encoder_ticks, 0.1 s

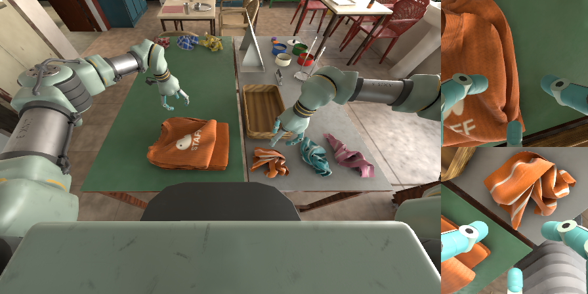R joints 95 54 -105 119 -114 85 29, 427 -230 1000, 0 14 -99, -98 -17 -3, 63, tips 0 -39 147, 34 20 146, -34 20 147. L joints 87 29 -98 64 -112 83 26, 656 207 980, 14 -11 -98, 96 26 11, 62, tips 0 39 147, 34 -20 146, -34 -20 147. Torso joints 454. Base. Head 0 58. Camera 96 -1 1475, 53 0 -85, 0 -100 0
3128,2663,852,3402,748,3013,2383,63,0,-39,147,34,20,146,-34,20,147,3041,2373,937,2771,773,2998,2343,62,0,39,147,34,-20,146,-34,-20,147,454,0,0,2048,2048,2708

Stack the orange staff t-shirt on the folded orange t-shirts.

3128,2632,854,3414,739,3017,2393,64,0,-39,147,34,20,146,-35,20,147,3047,2362,932,2781,768,3005,2350,65,0,39,147,35,-20,146,-35,-21,147,454,0,0,2048,2046,2706
